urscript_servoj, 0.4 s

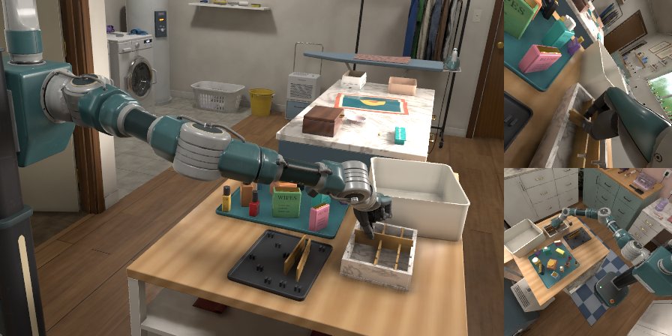R joints 106 110 -118 54 133 -42 -78, 260 -809 60, 13 -27 -95, 99 -6 15, 0, tips 15 39 124, 17 53 126, 7 45 63, -10 42 56, -22 41 51. Torso joints 659. Base. Camera -799 -883 618, 87 32 -37, 36 -93 4
servoj([1.8463, 1.9134, -2.0524, 0.9340, 2.3219, -0.7278, -1.3587])
rq_move(255)
set_thumb([0.015, 0.039, 0.124])
set_index([0.017, 0.053, 0.126])
set_middle([0.007, 0.045, 0.063])
set_ring([-0.010, 0.042, 0.056])
set_little([-0.022, 0.041, 0.051])
set_torso([0.659])
set_base([0.000, 0.000, 0.0000])

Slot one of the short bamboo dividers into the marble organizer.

servoj([1.8840, 1.9099, -2.1095, 0.9221, 2.3481, -0.7127, -1.3851])
set_thumb([0.017, 0.050, 0.120])
set_index([0.018, 0.043, 0.122])
set_ring([-0.011, 0.042, 0.056])
set_little([-0.021, 0.040, 0.052])
set_base([0.000, 0.000, 0.0005])
